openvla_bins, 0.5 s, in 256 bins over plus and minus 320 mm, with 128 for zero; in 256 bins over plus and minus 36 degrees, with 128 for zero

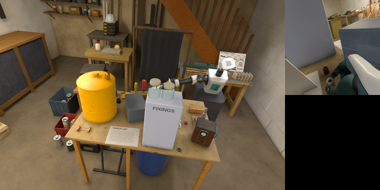R 145 140 1519, 45 88 -18, -72 23 -65, 4, tips 15 34 124, 15 61 125, 6 45 62, -10 43 56, -22 42 51. Base. Camera 1038, 5 -82 -57

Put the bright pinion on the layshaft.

131 117 111 85 147 109 0 128 128 128 128 128 128 128 128 128 128 128 128 128 128 128 128 128 128
